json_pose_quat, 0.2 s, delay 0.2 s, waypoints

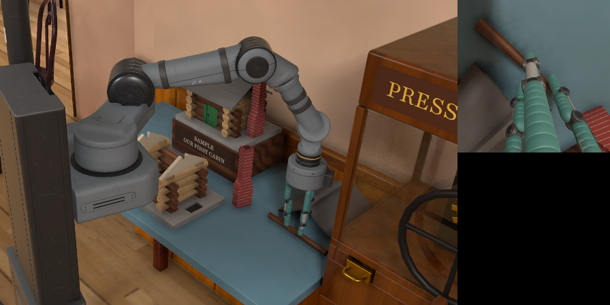R 564 -77 46, -1 -1 -100, -98 -18 1, 43. Base. Camera -308 -1050 997, 47 73 -50, 86 -51 7
{"arm": {"position": [0.564, -0.077, 0.046], "rotation": [0.007, 0.768, -0.640, -0.002], "gripper": 0.043}, "base": [0.000, 0.000, 0.000]}

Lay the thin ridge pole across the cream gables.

{"arm": {"position": [0.564, -0.074, 0.034], "rotation": [0.006, 0.769, -0.639, -0.002]}}
